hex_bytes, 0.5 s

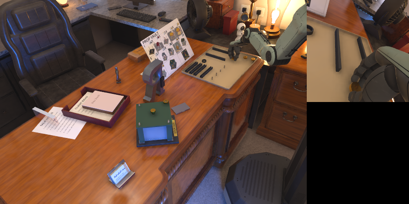R 499 952 1555, 0 100 0, -29 0 96, 18, tips 19 36 149, 31 74 150, 8 73 150, -13 50 70. Base. Camera 983, -5 65 76, 100 8 0

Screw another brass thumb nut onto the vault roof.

83E7DA3C67F37FB7C9F8880080080080080080080080080080080C7ED800800800
